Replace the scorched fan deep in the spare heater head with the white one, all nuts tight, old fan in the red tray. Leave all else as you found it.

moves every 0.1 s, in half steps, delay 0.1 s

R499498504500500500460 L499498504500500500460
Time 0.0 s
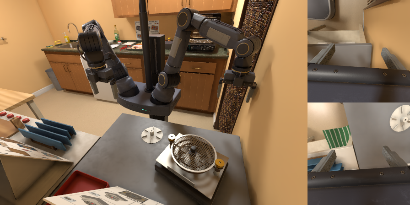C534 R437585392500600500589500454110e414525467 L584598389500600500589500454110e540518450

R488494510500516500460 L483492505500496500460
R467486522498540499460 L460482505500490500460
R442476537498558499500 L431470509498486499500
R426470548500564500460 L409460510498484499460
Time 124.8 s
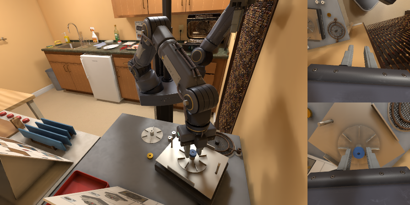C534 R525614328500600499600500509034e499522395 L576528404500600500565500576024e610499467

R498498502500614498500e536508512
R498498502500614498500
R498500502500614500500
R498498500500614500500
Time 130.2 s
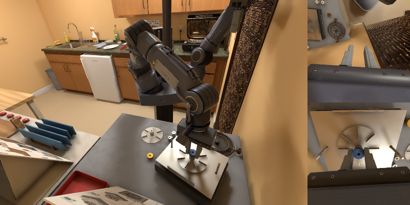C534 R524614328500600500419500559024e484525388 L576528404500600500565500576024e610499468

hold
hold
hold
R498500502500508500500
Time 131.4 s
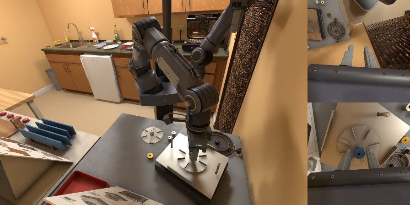C534 R524614328500600500522500597034e490522391 L576528404500600500565500576024e610499467

R500498502500616498500
R498500502500614500500
R496500502500614500500
R498498502500614500500
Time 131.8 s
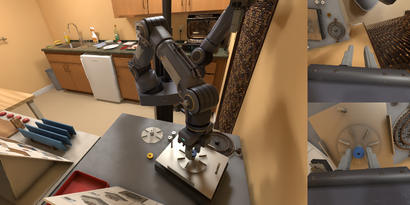C534 R525614328500600500587500549034e496522394 L576528404500600500565500576024e610499467

R500498502500616500500
R498498502500614500500
R498498502500616498500
R498498502500614498500
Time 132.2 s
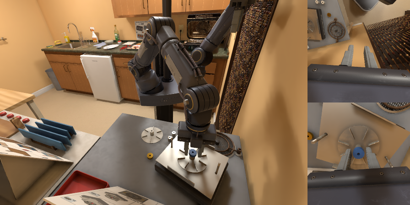C534 R524614328500600500595500468034e502522397 L576528404500600500565500576024e610499467

R498500502500616498500
R500500502500616500500
R498498500500612500500
R498498502500614500500e535514510
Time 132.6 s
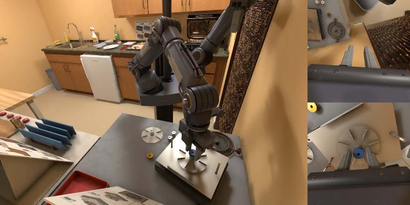C534 R525614328500600500539500408034e508523399 L576528404500600500565500576024e610499467

R498498502500614498500
R500498502500616498500
R498498500500616500500
R498500502500614500500
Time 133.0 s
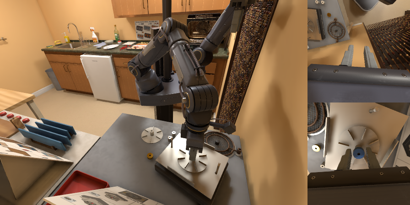C534 R525614328500600500459500409034e514525401 L576528404500600500565500576024e610499467

R498500502500604500500
R498498502500590500500
R498498500500554500500
hold
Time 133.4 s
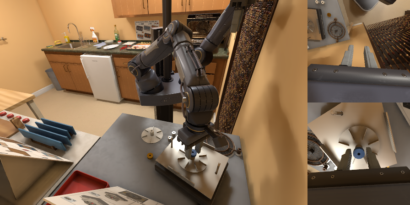C534 R525614328500600500410500457034e519528402 L576528404500600500565500576024e610499467

hold
R498500502500500500466
hold
hold
R498498502
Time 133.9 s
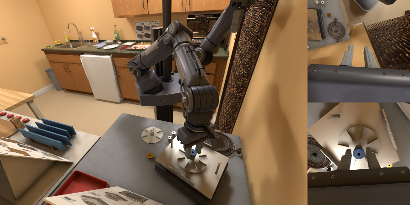C534 R525614328500600500408500460032e519529402 L576528404500600500565500576024e610499467

hold
hold
R498498502500494500500
R498498502500464500500
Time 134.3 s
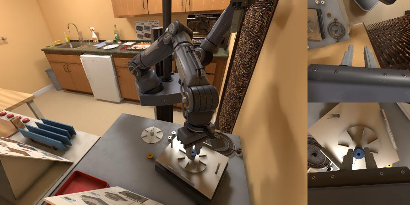C534 R524614328500600500408500460026e520529402 L576528404500600500565500576024e610499467

R498498502500430500500e489494495
R498498502500402500500
R498498502500392500500
R498498502500386500500
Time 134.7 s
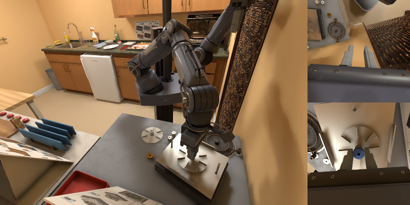C534 R525614328500600500442500419026e517527402 L576528404500600500565500576024e610499468

R498498502500384500500
R498498502500384500500
R498498502500384500500
R498498500500386500500
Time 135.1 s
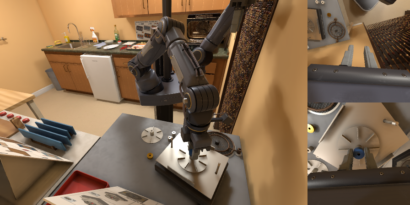C534 R525614329500600500522500402026e511524400 L576528404500600500565500576024e610499468

R498498500500386500500e475496489
R498498500500384500500
R498498500500386500500
R498498500500384500500
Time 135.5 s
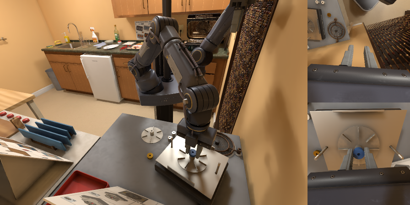C534 R525614329500600500586500450026e505522398 L576528404500600500565500576024e610499467

R498498500500384500500
R498498500500384500500
R498498500500384500500
R500498500500384500500
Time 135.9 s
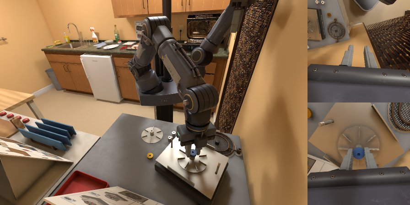C534 R524614329500600500595500531026e499521395 L576528404500600500565500576024e610499467

R500498500498386500500
R500498500498384500500
R500498500498386500500e481504490
R500498500498384500500
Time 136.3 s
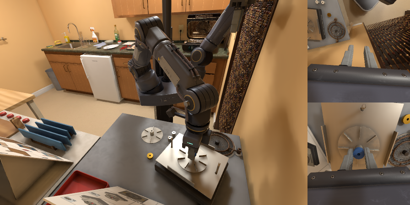C534 R524614329500600500541500591026e492522392 L576528404500600500565500576024e610499467

R500498500498384500500
R500498502498386500500
R500498502498386500500
R500498502500394500500
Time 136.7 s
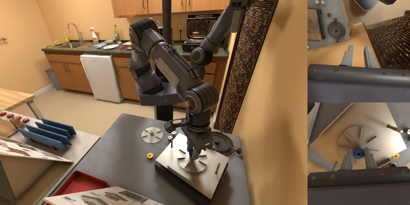C534 R524614328500600500460500592026e488523390 L576528404500600500565500576024e610499468

R500498502500412500500
R500498502500446500500
hold
hold
